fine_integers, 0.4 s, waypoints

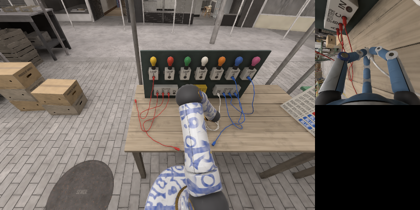R 628 -52 95, 69 46 -56, -47 -31 -83, 11, tips 0 -10 145, 15 5 146, -13 5 146. Base. Head 0 46. Camera 21 151 774, 70 0 -72, 0 -100 0
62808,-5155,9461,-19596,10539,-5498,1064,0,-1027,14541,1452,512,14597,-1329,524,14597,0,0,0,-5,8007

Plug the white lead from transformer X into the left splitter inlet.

62867,-5157,12807,-19584,10523,-5472,0,0,-936,14509,815,329,14320,-671,381,14317,19,-1,1,-27,8003
